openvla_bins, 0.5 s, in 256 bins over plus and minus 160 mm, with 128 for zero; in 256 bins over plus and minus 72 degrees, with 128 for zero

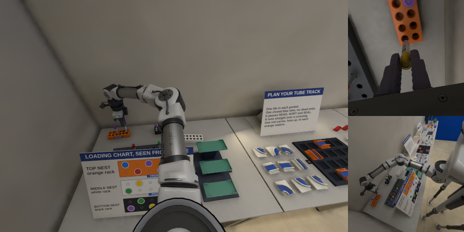R -315 47 760, -2 75 66, -18 -65 74, 15. Base. Camera 1465, 0 -74 -67

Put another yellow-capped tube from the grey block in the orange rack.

126 146 141 128 128 128 25 128 128 128
